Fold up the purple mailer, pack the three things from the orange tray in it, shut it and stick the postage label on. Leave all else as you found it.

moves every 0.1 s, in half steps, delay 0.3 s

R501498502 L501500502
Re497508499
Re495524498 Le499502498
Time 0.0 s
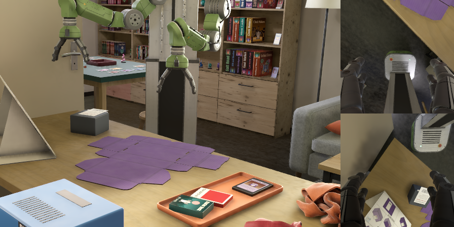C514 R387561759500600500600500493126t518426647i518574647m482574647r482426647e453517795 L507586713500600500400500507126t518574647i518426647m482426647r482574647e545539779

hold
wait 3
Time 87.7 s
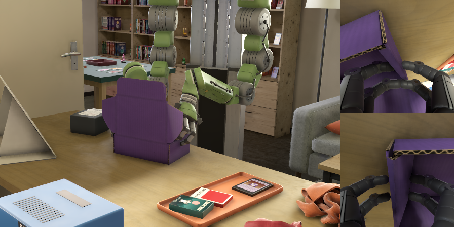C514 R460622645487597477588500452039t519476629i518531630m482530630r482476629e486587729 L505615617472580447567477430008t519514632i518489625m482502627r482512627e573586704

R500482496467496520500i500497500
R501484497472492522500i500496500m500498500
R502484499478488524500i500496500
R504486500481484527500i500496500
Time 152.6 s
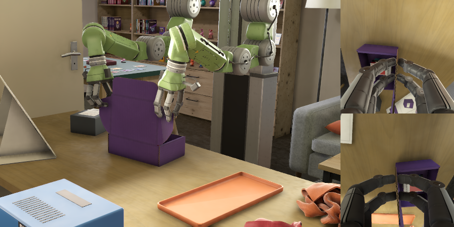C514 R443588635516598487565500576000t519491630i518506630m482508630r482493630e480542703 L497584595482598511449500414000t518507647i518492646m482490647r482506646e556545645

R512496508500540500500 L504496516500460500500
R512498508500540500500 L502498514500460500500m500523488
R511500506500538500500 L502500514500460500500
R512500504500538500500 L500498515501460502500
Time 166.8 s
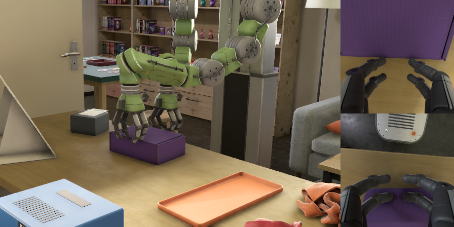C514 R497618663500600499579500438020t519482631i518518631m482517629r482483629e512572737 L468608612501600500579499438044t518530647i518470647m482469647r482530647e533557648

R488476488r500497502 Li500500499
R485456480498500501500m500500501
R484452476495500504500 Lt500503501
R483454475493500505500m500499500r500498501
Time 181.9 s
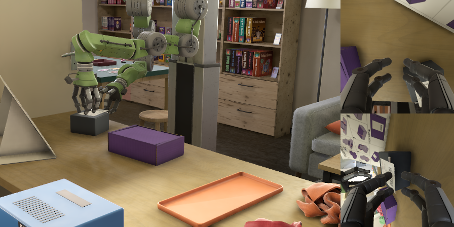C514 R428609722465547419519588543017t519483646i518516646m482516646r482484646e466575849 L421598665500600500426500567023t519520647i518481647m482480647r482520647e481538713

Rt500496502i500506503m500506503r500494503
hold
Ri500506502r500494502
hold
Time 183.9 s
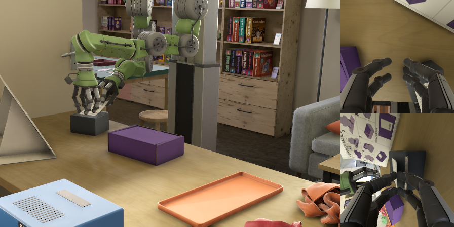C514 R426599717466547419519588543000t519494646i518505645m482505645r482493646e465575843 L421597665500600501426500567023t519520647i518481647m482480647r482520647e481538713

R485464485498506501500
R472480468498516501500
R462492455500522500500
R454496448500524500500
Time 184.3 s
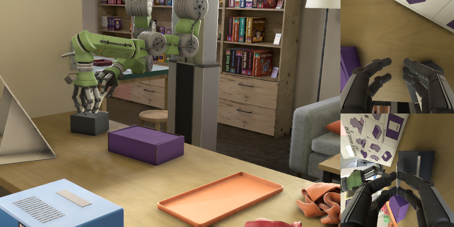C514 R426590716465547419519588543000t519494646i518505645m482505645r482493646e465574842 L421598665500600501426500567023t519520647i518481647m482480647r482520647e481538713

R451498445500524500500
R451498445500524500500
R454498446500522500500
R458498452501520502500
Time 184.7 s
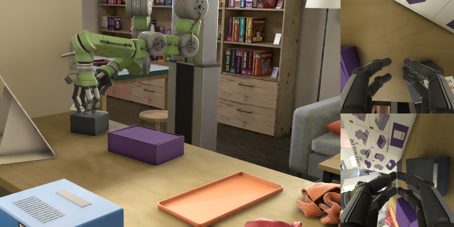C514 R416589707453547425525588540000t519494646i518505645m482505645r482493646e462576830 L421598665500600500426500567023t519520647i518481647m482480647r482520647e481538713

R471498467501516502500
R488498486500508500500
R497498499
hold
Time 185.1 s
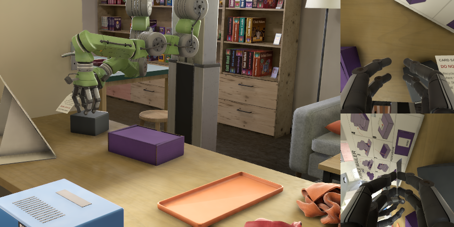C514 R406588696442547433530588536000t519494646i518505645m482505645r482493646e458576813 L421598665500600500426500567023t519520647i518481647m482480647r482520647e481538713

hold
hold
hold
R499500503
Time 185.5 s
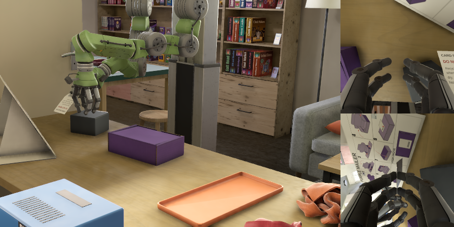C514 R405588695441547434531588535000t519494646i518505645m482505645r482493646e458576810 L421598665500600500426500567023t519520647i518481647m482480647r482520647e481538713

hold
Rm500487494r500516492
R501498502
hold
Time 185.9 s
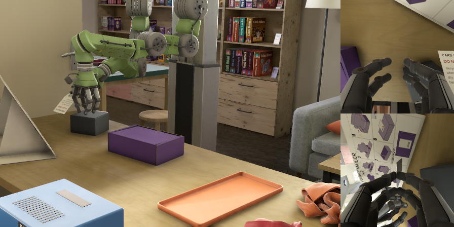C514 R405589695441547434531588535000t519494646i518505645m482505645r482493646e458576810 L421598664500600501426500567023t519520647i518481647m482480647r482520647e481538713

B500501500
B499505501
B497514501
B494524502
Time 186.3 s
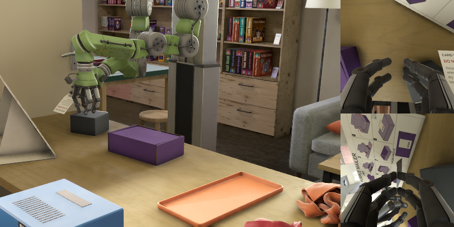C514 R405588695441547434531588535000t519494646i518505645m482505646r482493646e458576810 L421598665500600501426500567023t519520647i518481647m482480647r482520647e481538713

B492534503
B490543505
B488551506
B487556506
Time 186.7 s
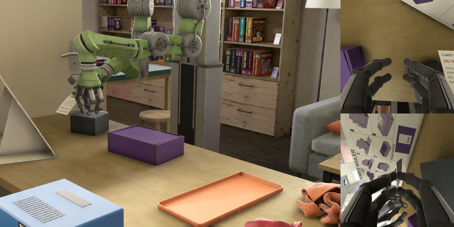C514 R410589691442547434532588535000t519494646i518505645m482505646r482493646e462576807 L426597661501600500425501567023t519520647i518481647m482480647r482520647e485538710

B486560506
B485563507
B484564507
B485563507
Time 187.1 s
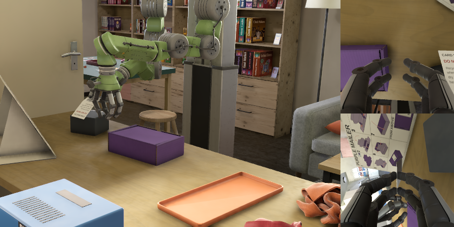C514 R430588675443547433531588536000t519494646i518505645m482505646r482493646e478576793 L446598645500600500424500565023t519520647i518481647m482480647r482520647e503538696

B486561507
B486558507
Ri500488495r500516491 B487552505
B489545504
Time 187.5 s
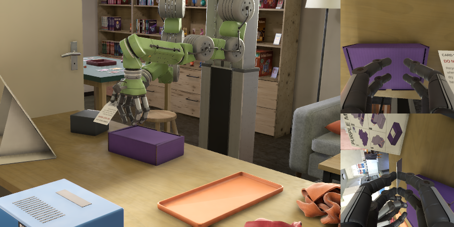C514 R454588656444547432530588536000t519494646i518505645m482505646r482493646e499576776 L471598626500600501423500564023t519520647i518481647m482480647r482520647e526538679

B492537504
B494528504
B496518502
B498508501
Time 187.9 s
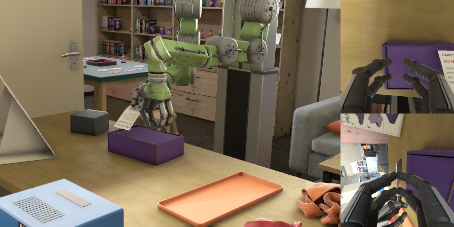C514 R474588642445547431529588537000t519494646i518506646m482505646r482494646e518576761 L491598612500600501422500562023t519520647i518481647m482480647r482520647e546538665

hold
hold
hold
hold
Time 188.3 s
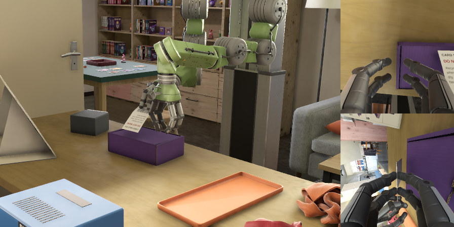C514 R480588637445547431529588537000t519494646i518506646m482505646r482494646e525576756 L497598608500600501422500562023t519520647i518481647m482480647r482520647e553538660

hold
R508514503
R509530507
R512536512500502500500
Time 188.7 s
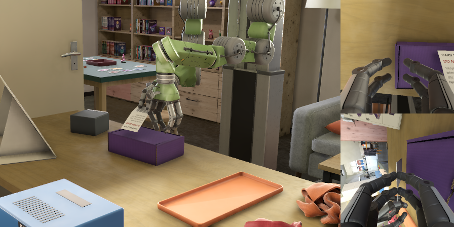C514 R479588638446547430529588537000t519494646i518506646m482505646r482494646e524576756 L496598608500600500422500562023t519520647i518481647m482480647r482520647e553538660

R511530515
R511526517
R512522514 L498498505
R512522514502500499500 L478502520
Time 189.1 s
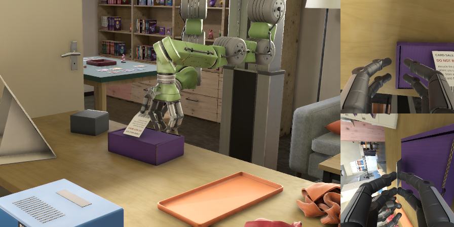C514 R481594639445547431529588537000t519494646i518505646m482505646r482494646e525577758 L497598608500600501422500562023t519520647i518481647m482480647r482520647e554538660

R510524513505500496500 L457506537
R506524510510500492500 L439510551
R503524507513500490500 L429510558
R502520504517500489500 L428512560
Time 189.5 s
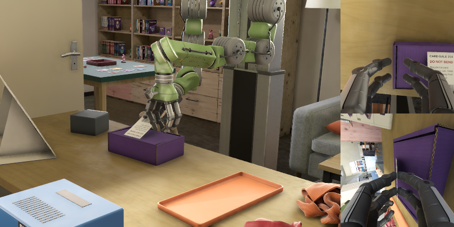C514 R483599642445548432530588537000t519494646i518505646m482505646r482494646e526578761 L494598611500600501422500562023t519520647i518481647m482480647r482520647e553538661

R501518502516500487500 L433512558499500503500
R500510500 L452518552
R502502499503500497500 L474526546
R503498501 L491530530
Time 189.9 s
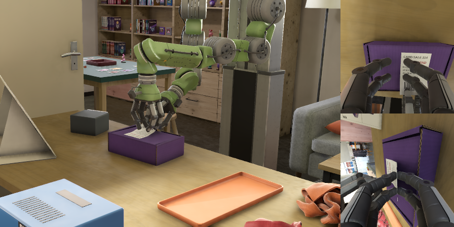C514 R484605643449558437536581546000t519494646i518506646m482505646r482494646e525577759 L479601622501600500422500562023t519520647i518481647m482480647r482520647e545538664

L500532515
L502532506
L503532501
L503534501
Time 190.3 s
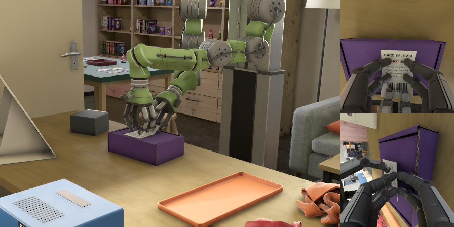C514 R484606643451561438539579548000t519494646i518505646m482505646r482494646e525577757 L474606630500600500422500562023t519520647i518481647m482480647r482520647e542541667

Lt500501500i500500501
Lm500501501
Lr500502501
Rt500507497i500491496m500490496r500512494 Lt500498500i500503500m500503500r500498500
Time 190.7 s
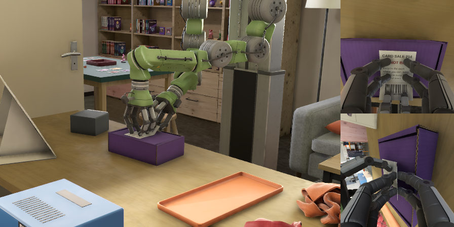C514 R484606643451561438538579548000t519494646i518506646m482505646r482494646e525576757 L474607630499600499421500562023t518519646i518480646m482479646r482519646e541542667

R500496500502498499500t500502499i500497499m500497499r500504498 L504532500t500494499i500509498m500509498r500491498
R499494498t500499500i500501500m500501500r500499500 L504532500502502499500t500490496i500515495m500515495r500485495
R499492498504500498500t500499500i500501500m500501500r500499500 Lt500490496i500515495m500515495r500485495
R500492500t500498500i500502500m500502500r500498500 Lt500494499i500507498m500508499r500493498
R500492500503500497500t500498500i500502500m500502500r500497500 Lt500500502i500498502m500498502r500502502
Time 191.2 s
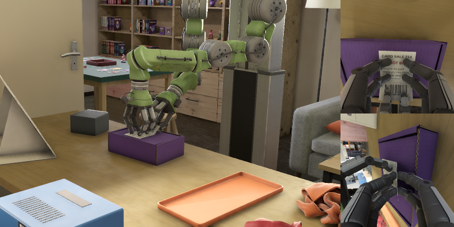C514 R484606643451562438538579549000t519493646i518506646m482506646r482493646e525577757 L473608631499600500422499562017t518517645i518484645m482481645r482516645e541542667

R500492500t500494500i500506500m500507499r500494500 Lt500504503i500494503m500495503r500507503
R501492502t500491500i500510500m500511498r500490500 Lt500505503i500493503m500493503r500508503
R503494503t500492500i500509500m500511498 Lt500505503i500492503m500492503r500509503
R507494506i500506500m500508498r500494501 Lt501505503i500491503m500492504r500509504
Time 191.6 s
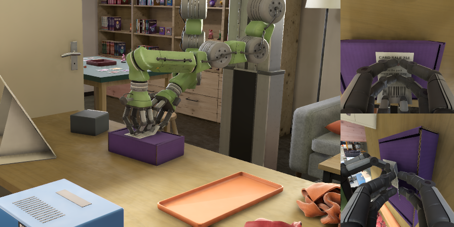C514 R484604643452564440540577550002t519491646i518509646m482510648r482491646e525576756 L472608631498600500422498563002t518511642i518493642m482492642r482506642e541543668

R510494509i500504500 Lt501505503i500491503m500492504r500509504
R512496514t500499501m500502498 Lt501506503m500492504
R517494519m500500498r500499500 Li500492503m500491504
R520494522 Lr500508503
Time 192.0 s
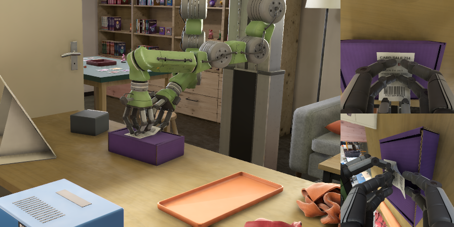C514 R484604643452564440540577550021t519482646i518519647m482522647r482482646e525576756 L473608630498600500422498563006t518513643i518490643m482491642r482509643e542543668

R522494521i500499500m500498498 Li500493503r500508503
R517496521m500497500
R512498519502500499500
R511498517m500498501 Lt500506503
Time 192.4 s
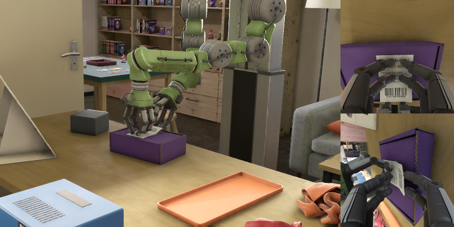C514 R487603646452564440540577550023t519481647i518520647m482522646r482481647e525576759 L473608631498600500422499562010t518513643i518488643m482489643r482511643e542543667

R508498520
R503496533498500501500
R497492549496500502500
R487488568495500504500
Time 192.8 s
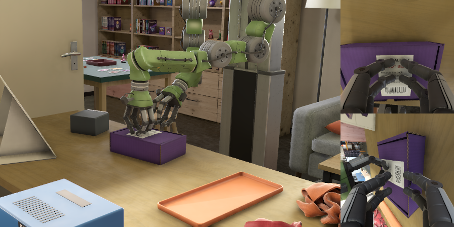C514 R490602651452564440540577550022t519481647i518519647m482520646r482481647e526576763 L473608631498600500422499562010t518513644i518488643m482489643r482511643e541543667

R480486582495500504500
R480486578495500504500
R482488562495500504500 Lm500492503
R490494532
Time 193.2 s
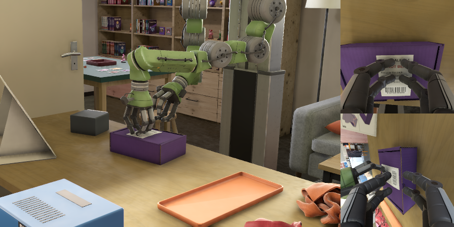C514 R489600663451561438538579548022t519481647i518519647m482519647r482481647e527576774 L473608630498600500422499562010t518513644i518488643m482489643r482511643e541543667

R496500510
hold
hold
hold
